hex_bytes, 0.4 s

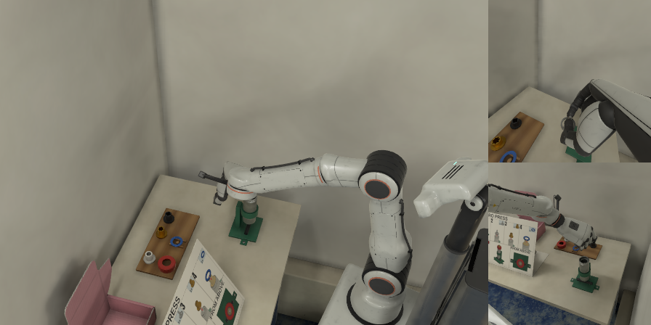R -46 1403 1249, -33 94 10, 22 -3 98, 0, tips 25 51 154, 26 78 157, 9 64 89, -14 60 79, -31 60 72. Base. Camera 1593, 2 71 71, 100 -3 0

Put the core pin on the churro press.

4A08B85327DE7457E6FFF800800800800800800800800800800800800800800800800800800
